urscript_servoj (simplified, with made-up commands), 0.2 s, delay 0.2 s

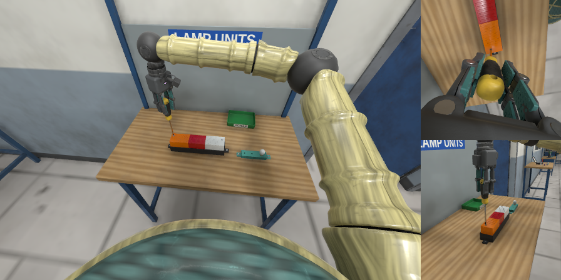R joints 102 4 90 87 -78 -91 23, 673 255 254, 1 1 -100, -87 49 -1, 32. Torso joints 668. Camera 129 8 656, 68 7 -73, 10 -99 0
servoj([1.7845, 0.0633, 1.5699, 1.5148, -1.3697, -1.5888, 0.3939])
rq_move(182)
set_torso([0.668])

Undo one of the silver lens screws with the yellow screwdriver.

servoj([1.7456, 0.0597, 1.6122, 1.5114, -1.4056, -1.6341, -0.4339])
rq_move(202)
set_torso([0.667])
